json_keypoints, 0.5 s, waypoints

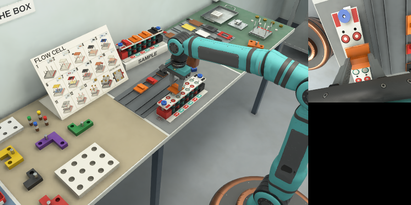R 604 185 123, 0 0 -100, 96 29 0, 39. Camera -273 859 1030, 62 -40 -68, -51 -86 3
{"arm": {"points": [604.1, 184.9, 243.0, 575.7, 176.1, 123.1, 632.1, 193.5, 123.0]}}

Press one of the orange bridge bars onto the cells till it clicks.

{"arm": {"points": [596.2, 174.9, 230.0, 572.3, 167.0, 110.1, 619.2, 181.5, 109.9]}}
